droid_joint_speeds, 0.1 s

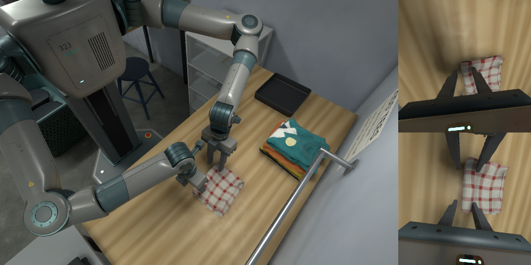R joints 65 20 -78 95 -116 84 -17, 609 4 814, 10 17 -98, 100 -2 10, 45. L joints 84 34 -106 104 77 -62 -16, 605 118 816, 11 -17 -98, 99 2 11, 46. Torso joints 708. Base. Camera 823 -219 1608, -39 42 -82, 74 67 0

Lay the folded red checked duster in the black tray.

[-0.04, 0.00, -0.02, -0.03, -0.03, -0.04, -0.01, 0.65, -0.05, -0.01, -0.01, -0.03, -0.04, 0.03, 0.00, 0.64, 0.000, 0.000, 0.000, 0.00]
